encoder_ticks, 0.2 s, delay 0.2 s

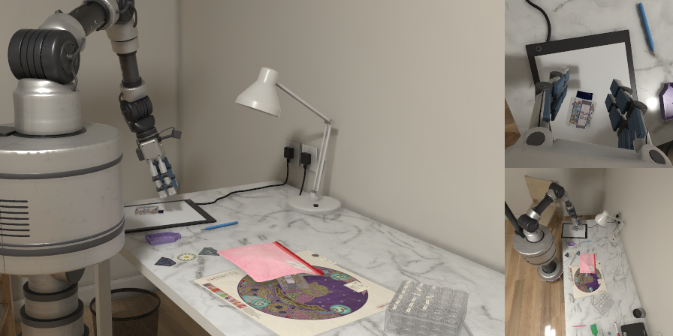R joints 0 65 95 125 -24 125, 536 -89 88, 9 -33 -94, -96 -26 0, 69. Torso joints 176. Camera -1268 -759 631, 95 22 -24, 23 -97 2
2053,2793,3124,3475,1775,3475,69,176

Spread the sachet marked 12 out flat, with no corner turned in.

2089,2782,3109,3664,1796,3261,69,176
